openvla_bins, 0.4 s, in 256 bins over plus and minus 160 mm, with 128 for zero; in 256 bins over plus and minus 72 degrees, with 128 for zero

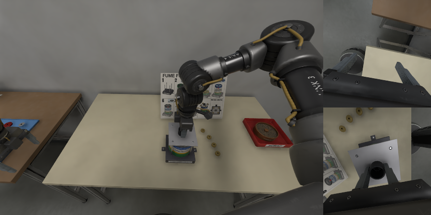R 98 109 596, 0 72 69, -4 69 -72, 39. L -563 195 528, 0 72 70, 5 -69 72, 110. Base. Camera 1520, 0 -72 -69

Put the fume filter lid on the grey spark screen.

128 134 135 128 128 128 70 128 128 128 128 128 128 255 128 128 128
